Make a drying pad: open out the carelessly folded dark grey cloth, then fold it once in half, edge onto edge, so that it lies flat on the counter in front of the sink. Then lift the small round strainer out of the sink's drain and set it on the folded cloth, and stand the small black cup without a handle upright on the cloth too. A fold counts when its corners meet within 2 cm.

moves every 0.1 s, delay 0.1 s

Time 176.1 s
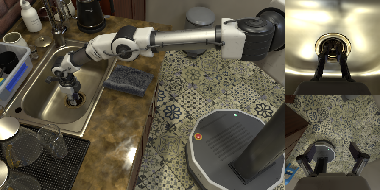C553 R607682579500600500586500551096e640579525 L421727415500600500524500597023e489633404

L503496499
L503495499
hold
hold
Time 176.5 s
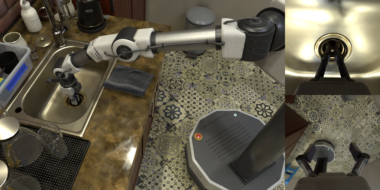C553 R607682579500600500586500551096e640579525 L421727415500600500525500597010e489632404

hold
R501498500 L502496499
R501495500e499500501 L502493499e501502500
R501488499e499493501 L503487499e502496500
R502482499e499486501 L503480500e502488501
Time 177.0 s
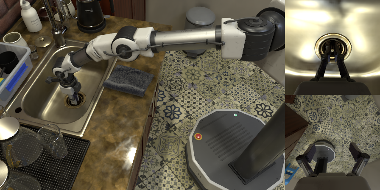C553 R607681579500600500586500551096e640579525 L421726415500600500524500597010e489632404

R502476499e499481501 L503474500e501480501
R502471499e500478500 L503469499e499473501
R501470500e499477500 L503468499e499472500
R501473500e499479501 L503470499e500477501
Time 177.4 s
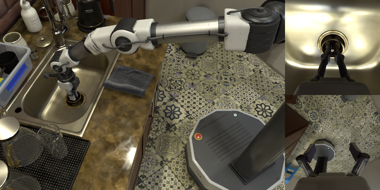C553 R607672579500600500586500551096e640570524 L421717415500600500524500597010e488622404

R501475499e499481501 L503473499e501481501
R502476499e499481501 L503474500e501482501
R502475499e499480501 L503473500e501480501
R502476499e499481501 L503474499e501482501
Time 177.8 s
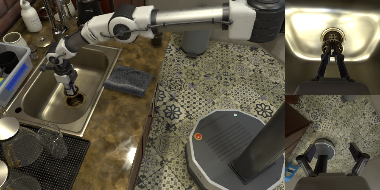C553 R607661579500600500586500551096e640560524 L421706415500600500524500597010e488611404

R501475499e499481501 L503474499e501482501
R501476499e499481501 L503474499e501482501
R501476500e499482501 L503474500e501482501
R502477500e499482501 L503475500e502483501
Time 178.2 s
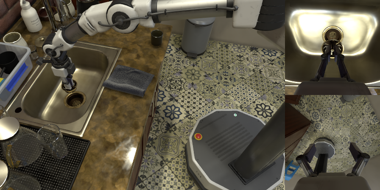C553 R607651579500600500586500551096e640550524 L421697415500600500524500597010e488601404

R502477500e499482502 L503476500e502486501
R502481499e498484502 L503479499e504492501
R501488499 L503486499e502498500
R501494499 L503493499
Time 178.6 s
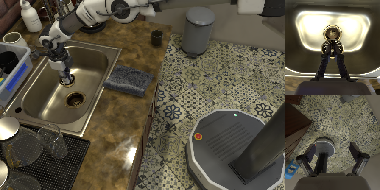C553 R607643579500600500586500551096e640541525 L421688415500600500524500597010e489593404

hold
hold
hold
L504495499
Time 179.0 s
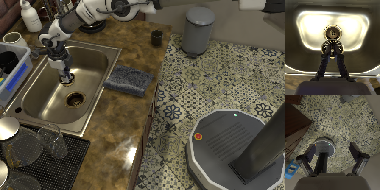C553 R607642579500600500586500551096e640539525 L421687415500600500524500597010e489592404

L511487499
L521477499
L536470502500500499500
L548468503
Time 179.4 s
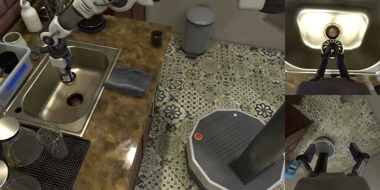C553 R607642579500600500586500551096e640539525 L424683415499600500524500597010e486580403

L556473504
L559480505
L560489505
L561497505500501499500
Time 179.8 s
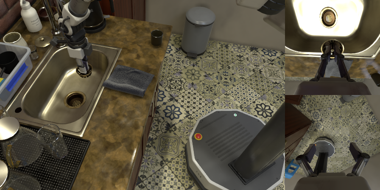C553 R607642579500600500586500551096e640539525 L444674417499600500525500597010e486557390

L562503505
L561506504
L553505503
L543504502
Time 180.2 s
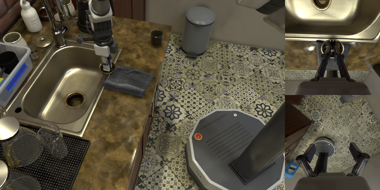C553 R607642579500600500586500551096e640540525 L467674419499600500526500597010e486552383

L526502500
hold
hold
hold
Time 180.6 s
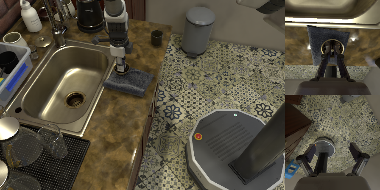C553 R607642579500600500586500551096e640539525 L478676420500600500526500597010e486552384

hold
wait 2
L501499499
hold
L501499499
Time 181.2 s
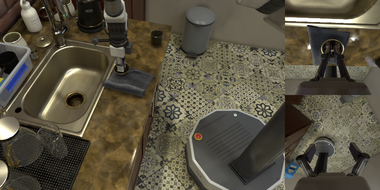C553 R607642579500600500586500551096e640539525 L478676420500600500525500597010e486552384

hold
hold
L502505500
L502511500500499500500
L501513500
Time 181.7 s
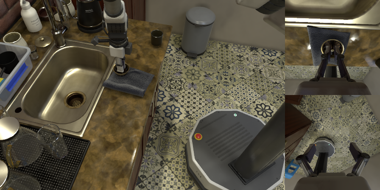C553 R607641579500600500586500551096e640539524 L478677420500600500525500597010e486552385

L501511500
L502506500500500501500
hold
L503499499
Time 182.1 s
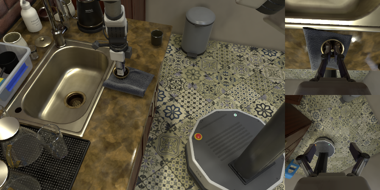C553 R607642579500600500586500551096e640539524 L478682421500600500525500597010e486554391

hold
hold
L501497499500500500512
L501496499
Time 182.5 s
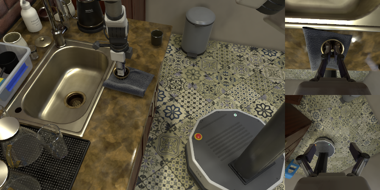C553 R607642579500600500586500551096e640539524 L478682420500600500525500597010e486555392

L502496499
L503495499
L502486499
L503474501500500500506
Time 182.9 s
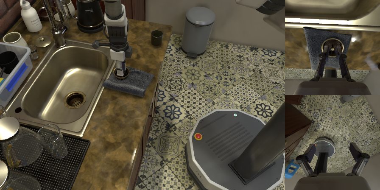C553 R607642579500600500586500551096e640539524 L478681420500600500525500597022e486554391

L507466507
L514465515500500500510
L523476527
L530489537500500500511
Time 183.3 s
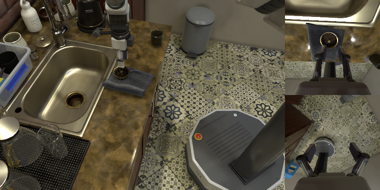C553 R607641579500600500586500551096e640539525 L481668425500600500525500597036e487548383

L533498542
L534500544500500500511
L534500543
L534500541501500499511
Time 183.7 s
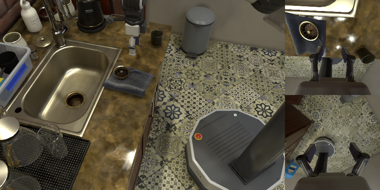C553 R607642579500600500586500551096e640540525 L493668442499600499524501597057e493540410

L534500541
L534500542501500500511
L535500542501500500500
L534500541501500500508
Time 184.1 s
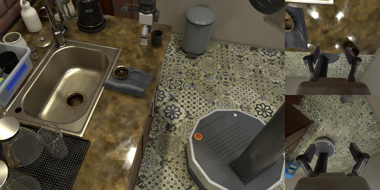C553 R607641579500600500586500551096e640539524 L506668459499600499524501597077e508537437

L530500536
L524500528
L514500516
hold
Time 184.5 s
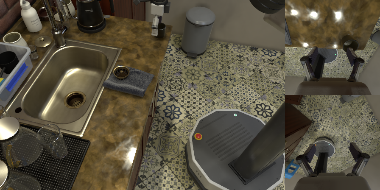C553 R607642579500600500586500551096e640539524 L517668473499600499524502597084e525537454

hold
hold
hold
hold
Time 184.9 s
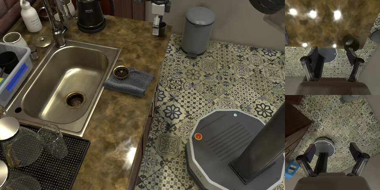C553 R607642579500600500586500551096e640539524 L517668474500600500524500597084e526537456

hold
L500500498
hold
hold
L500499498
